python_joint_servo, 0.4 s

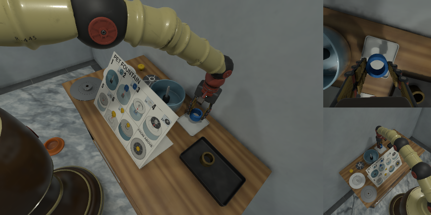R joints 35 70 11 40 0 58 -35, 700 -475 85, 0 0 -100, 0 -100 0, 55. Torso joints 327. Base. Camera 190 -510 687, 56 25 -79, 54 -83 12
arm.servo_j([0.617, 1.222, 0.200, 0.690, -0.002, 1.021, -0.614])
arm.gripper.move(0.055)
torso.move(0.327)
base.move(0.000, 0.000, 0.000)

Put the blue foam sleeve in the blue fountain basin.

arm.servo_j([0.565, 0.996, 0.250, 0.861, -0.003, 1.034, -0.562])
arm.gripper.move(0.046)
